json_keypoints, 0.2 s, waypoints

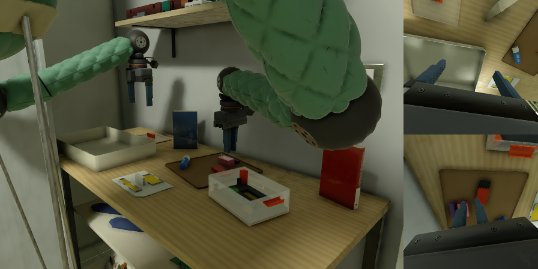R 726 152 820, -1 0 -100, -100 -7 1, 20. L 623 509 945, 0 0 -100, 0 -100 0, 110. Camera 54 -447 1097, 65 71 -25, 74 -68 -1
{"right": {"points": [726.7, 152.5, 940.3, 745.3, 153.2, 820.1, 705.8, 150.5, 820.5]}, "left": {"points": [623.5, 509.0, 1064.6, 623.2, 443.9, 944.7, 623.2, 573.9, 944.6]}}

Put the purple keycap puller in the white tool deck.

{"right": {"points": [759.7, 185.3, 935.3, 779.5, 184.1, 815.3, 740.0, 186.3, 815.3]}, "left": {"points": [623.5, 509.3, 1064.4, 623.4, 444.2, 944.4, 623.4, 574.2, 944.4]}}
